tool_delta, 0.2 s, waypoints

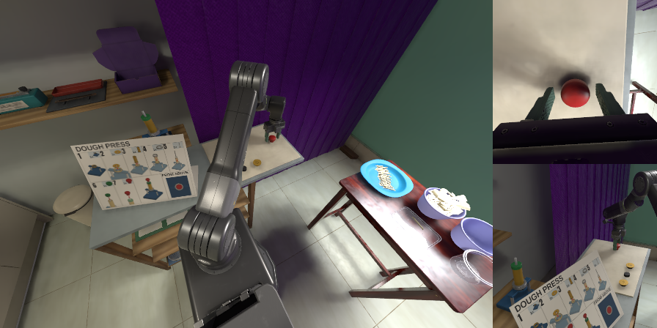R 155 680 734, 0 100 0, 92 0 39, 66. Base. Camera 715, 0 79 62, 100 0 0

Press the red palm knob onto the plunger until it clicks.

R500500500500500500460 B500500500
